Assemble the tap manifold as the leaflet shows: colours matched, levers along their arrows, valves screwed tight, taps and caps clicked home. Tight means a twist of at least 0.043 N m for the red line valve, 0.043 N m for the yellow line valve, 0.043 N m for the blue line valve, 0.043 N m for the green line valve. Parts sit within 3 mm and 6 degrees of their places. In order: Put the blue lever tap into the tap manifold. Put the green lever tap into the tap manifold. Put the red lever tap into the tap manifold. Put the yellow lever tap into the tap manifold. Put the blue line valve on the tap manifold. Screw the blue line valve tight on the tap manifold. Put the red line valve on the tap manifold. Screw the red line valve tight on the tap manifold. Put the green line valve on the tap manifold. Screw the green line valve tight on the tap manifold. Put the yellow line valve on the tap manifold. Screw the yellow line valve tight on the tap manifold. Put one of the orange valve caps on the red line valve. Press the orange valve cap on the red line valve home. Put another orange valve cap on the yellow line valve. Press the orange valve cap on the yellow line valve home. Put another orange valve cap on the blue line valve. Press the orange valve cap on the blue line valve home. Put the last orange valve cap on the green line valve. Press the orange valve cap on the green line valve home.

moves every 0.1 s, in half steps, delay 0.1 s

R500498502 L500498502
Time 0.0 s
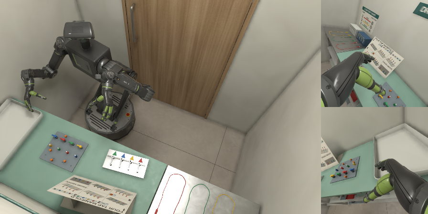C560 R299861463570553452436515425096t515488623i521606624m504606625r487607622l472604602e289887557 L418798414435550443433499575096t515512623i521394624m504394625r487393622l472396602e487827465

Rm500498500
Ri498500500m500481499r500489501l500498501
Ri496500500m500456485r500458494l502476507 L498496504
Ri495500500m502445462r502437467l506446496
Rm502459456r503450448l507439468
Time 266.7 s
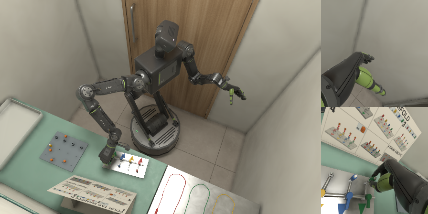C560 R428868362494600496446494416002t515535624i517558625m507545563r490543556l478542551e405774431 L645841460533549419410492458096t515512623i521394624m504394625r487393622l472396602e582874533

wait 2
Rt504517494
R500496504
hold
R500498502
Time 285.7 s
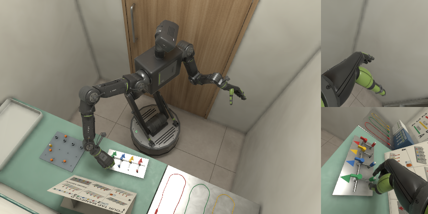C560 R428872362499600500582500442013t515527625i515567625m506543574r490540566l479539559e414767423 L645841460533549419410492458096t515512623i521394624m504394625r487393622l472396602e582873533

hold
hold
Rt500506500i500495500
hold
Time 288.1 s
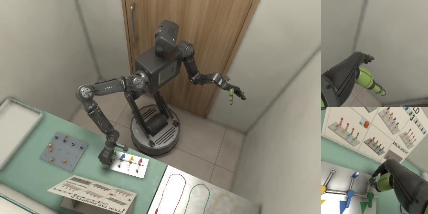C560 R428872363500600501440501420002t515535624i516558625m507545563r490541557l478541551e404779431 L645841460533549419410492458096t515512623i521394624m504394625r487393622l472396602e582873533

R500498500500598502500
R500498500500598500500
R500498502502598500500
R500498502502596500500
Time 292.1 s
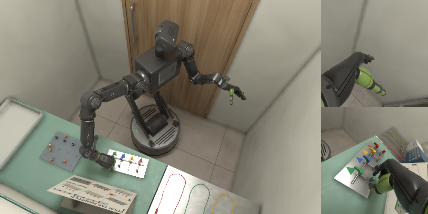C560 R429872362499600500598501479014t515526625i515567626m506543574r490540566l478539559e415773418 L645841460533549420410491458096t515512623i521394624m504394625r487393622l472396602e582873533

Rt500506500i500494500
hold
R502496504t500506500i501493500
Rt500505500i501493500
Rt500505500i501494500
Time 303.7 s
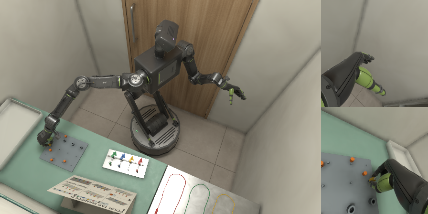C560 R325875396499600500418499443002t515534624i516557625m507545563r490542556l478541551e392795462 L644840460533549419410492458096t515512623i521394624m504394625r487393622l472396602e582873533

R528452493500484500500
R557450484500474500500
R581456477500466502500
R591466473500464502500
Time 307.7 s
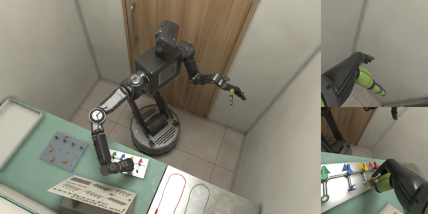C560 R458868354504600501586496550002t516534624i516557625m507545563r490543556l478542550e418801408 L645841460533549420410491458096t515512623i521394624m504394625r487393622l472396602e582873533

hold
hold
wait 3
R498498506
hold
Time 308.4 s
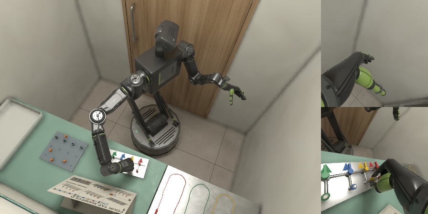C560 R458868354503600501586497551002t516534624i516557625m507545563r490543556l478542550e419802407 L645841460533549420410492458096t515512623i521394624m504394625r487393622l472396602e582873533

hold
R500496502500498500500
hold
R500498502
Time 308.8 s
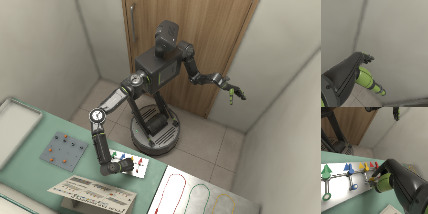C560 R458868355503600501586497552002t516534624i516557625m507545563r490543556l478542550e419802407 L645841460533549420410492458096t515512623i521394624m504394625r487393622l472396602e582873533

R500500502
R500502502498500500500
R500504502
R498504502
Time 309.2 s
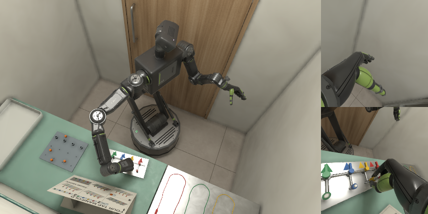C560 R458869355503600501585497552002t516534624i516557625m507545563r490543556l478542550e419802407 L645841460533549420410492458096t515512623i521394624m504394625r487393622l472396602e582873533

hold
hold
R502498504
hold
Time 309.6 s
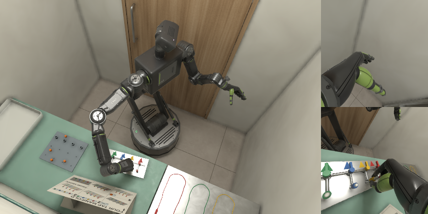C560 R458870354503600500585498552002t516534624i516557625m507545563r490543556l478542550e419802407 L645841460533549420410492458096t515512623i521394624m504394625r487393622l472396602e582873533

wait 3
R502498502
hold
R502500504
R502504504
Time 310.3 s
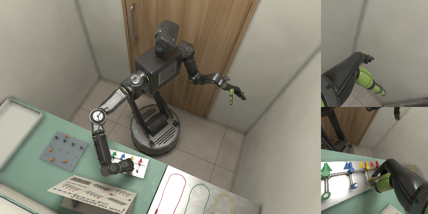C560 R458870354503600500585497552002t516534624i516557625m507545563r490543556l478542550e420802407 L645841460533549420410492458096t515512623i521394624m504394625r487393622l472396602e582873533

R500506502
R500504502
R500502502500498502500
hold
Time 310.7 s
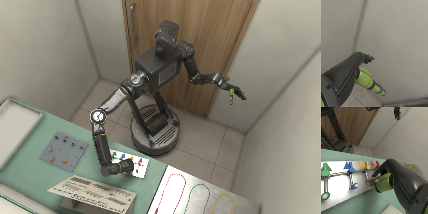C560 R458871355503600501585497552002t516534624i516557625m507545563r490543556l478542550e420802406 L645841460533549420410491458096t515512623i521394624m504394625r487393622l472396602e582873533

hold
R498502502
hold
Rt501515495
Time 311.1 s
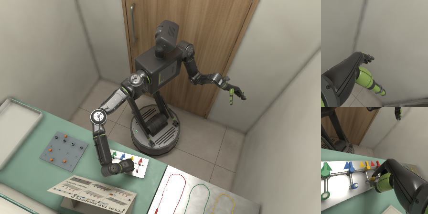C560 R458871354502600501585498553002t517534624i516557625m507545563r490543556l478542550e420802406 L645841460533549420410491458096t515512623i521394624m504394625r487393622l472396602e582873533

hold
hold
hold
R502496504
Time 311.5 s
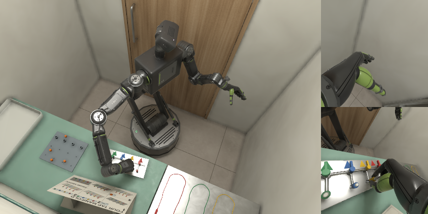C560 R458872354502600501585498553002t517533624i516557625m507545563r490543556l478542550e420802406 L645841460533549420410492458096t515512623i521394624m504394625r487393622l472396602e582873533

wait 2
Rt500516494
R500498504500506500500
R500498504500540500500
R500498504500576500500
R500498504500594500500
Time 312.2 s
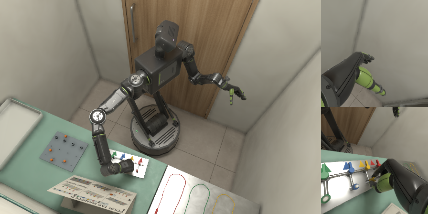C560 R458872354502600501591498542002t516533624i516556625m507545563r490543556l478542550e417802408 L645841460533549420410491458096t515512623i521394624m504394625r487393622l472396602e582873533

R500498502500598500500e442494572
R500498502498594500500
R500498502498590500500t504516495i502486494
R500498502500576500500e475486539
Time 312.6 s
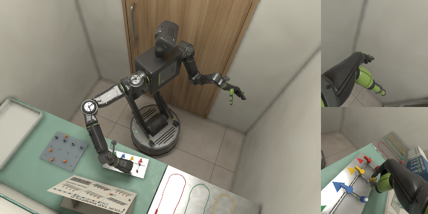C560 R458872354501600500596499474002t514534624i516556625m507545563r490543556l478542550e405800423 L645841460533549420410492458096t515512623i521394624m504394625r487393622l472396602e582874532

R500498502500562500500
R500498502498554500500
R498498502498552500500
R500498502500552500500
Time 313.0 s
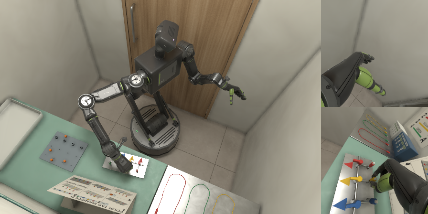C560 R458872354501600499572499431002t514534624i516557625m507545563r490543556l478542550e401796429 L645841460533549420410492458096t515512623i521394624m504394625r487393622l472396602e582874533

R500498502500550500500e498496504
R500498502500550500500e496522504
R498498502500554500500e496534504
R498498502500568502500
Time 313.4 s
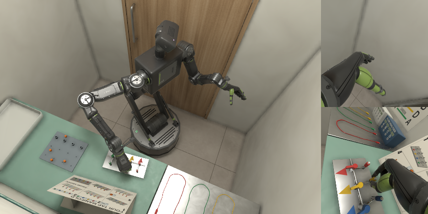C560 R458872354500600499543499410002t514534624i516557625m507545563r490543556l478542550e401796430 L645841460533549420410491458096t515512623i521394624m504394625r487393622l472396602e582873533

R498498502500582502500e515524472 Le502500496
R498498502498594500500
R498498502500598500500
R498498502500600502500
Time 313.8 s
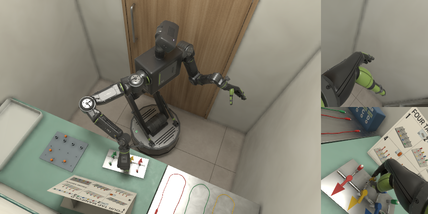C560 R458872354499600499487499401002t515535624i516558625m507545563r490543556l478542550e404801425 L645841460533549420410492458096t515512623i521394624m504394625r487393622l472396602e583874532

R498498502500600502500
R498498504500600502500
R498498504502598502500e566500436
R498498504502594502500
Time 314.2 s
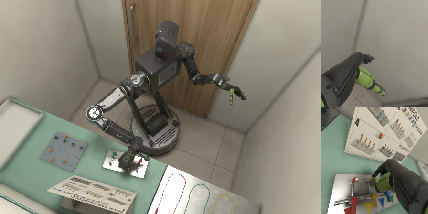C560 R458872354498600499423498436002t516534624i516557625m507545563r490543556l478542550e416802410 L645841460533549420410491458096t515512623i521394624m504394625r487393622l472396602e582874532

R498498504500588502500e557496454
R498496506500562502500
R498496506500530500500
R498498504500510500500
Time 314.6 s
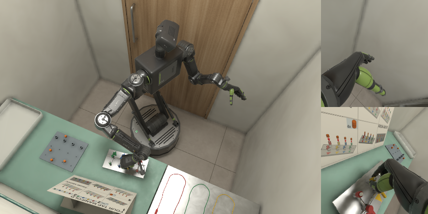C560 R458872354497600501400497491002t516534624i516557625m507545563r490543556l478542550e427802401 L645841460533550420410491458096t515512623i521394624m504394625r487393622l472396602e582873533

hold
hold
hold
R500494506500498498500t501513495i502487495
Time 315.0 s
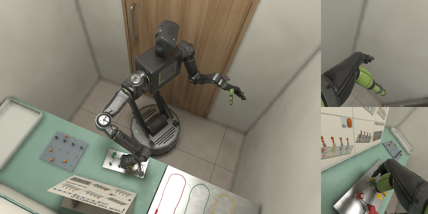C560 R457872354497600501400497496002t516534624i516557625m507545563r490543556l478542550e428802400 L645841460533549420410491458096t515512623i521394624m504394625r487393622l472396602e582873533

R500492506500498496500t501506498i501495498
Rt500499500i500501500
R500494504500492498500t500498500i500503500
R500494504500458498500t499496500i499505500
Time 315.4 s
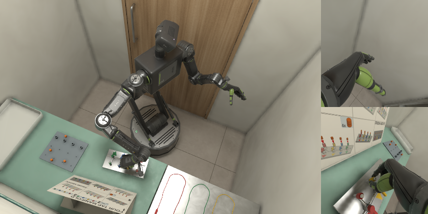C560 R457872354499600502400499496004t517533624i516558625m507545563r490543556l478542550e427802401 L645841460533549420410492458096t515512623i521394624m504394625r487393622l472396602e582873533

R502496504500424498500t499494500i499508500m500499504r500498504l500499503
R500498502498406500500t498495500i499506500r500499503
R500498500498404500500t499498500m500499508r500498507l501498506
R502496502500404498500m500500505l501499503e438502564
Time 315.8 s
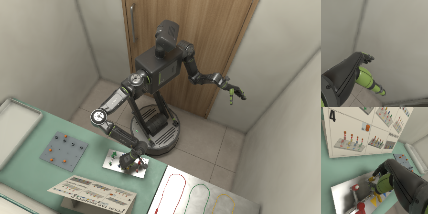C560 R457872355499600501413500451013t516527624i515565625m507544566r490542559l478541553e419801407 L645841460533549419410492458096t515512623i521394624m504394625r487393622l472396602e582873533

R502496502500402498500m499501504r500500504l500500502
R502496502500402498500m499500502r500500502l500500502e442504574 Le502502496
R502496504498402498500m500500502r500500502
R504498504498404498500m500500502
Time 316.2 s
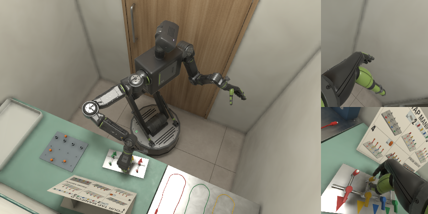C560 R457872355499600502467502406013t516527624i515567625m506544571r490541564l478540556e406801421 L645841460533549419410492458096t515512623i521394624m504394625r487393622l472396602e582874532

R500498504500408498500m500500502r500500502l500500502
R500496500500422498500m500500502e489472522 Le500498500
R502496500498436498500e500464504
R502496502500444498500
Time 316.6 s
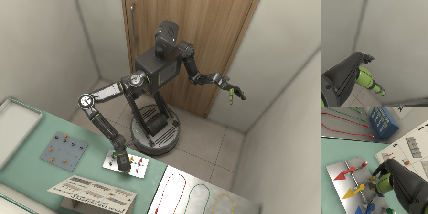C560 R458872355499600501532502405013t516527624i515567625m506543573r490541566l478540559e401798430 L645841460533549419410491458096t515512623i521394624m504394625r487393622l472396602e582874532

R500496500500444498500l501499500
R500496500498444498500
R502498502498444498500
R502498504500444500500
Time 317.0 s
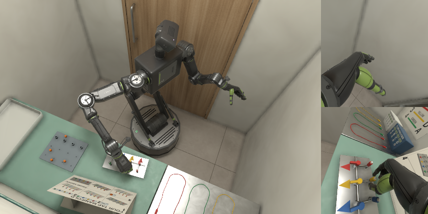C560 R458872354499600501564501423013t516527624i515567625m506543574r490541566l479539559e401795429 L645841460533549420410491458096t515512623i521394624m504394625r487393622l472396602e582873533

R502496502500434500500
R502496502500422500500
R504496502500414498500
R502496502500414498500
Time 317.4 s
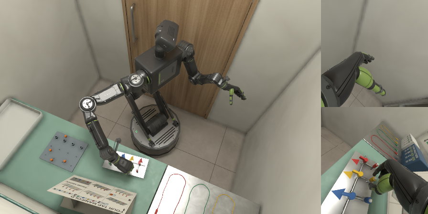C560 R458872354499600500594501467013t516527624i515567625m506543574r490541566l479539559e405799424 L645841460533549420410492458096t515512623i521394624m504394625r487393622l472396602e582873533

R502496504500432500500
R502498504500464500500
R500498504500486500500
hold
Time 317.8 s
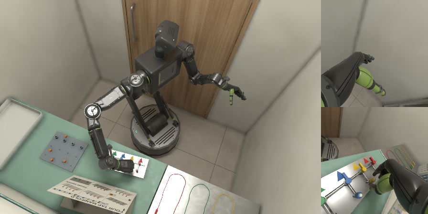C560 R458872354500600501599500513013t516527624i515567625m506543574r490541566l479539559e412801414 L645841460533549420410492458096t515512623i521394624m504394625r487393622l472396602e582873533

hold
hold
hold
hold
hold
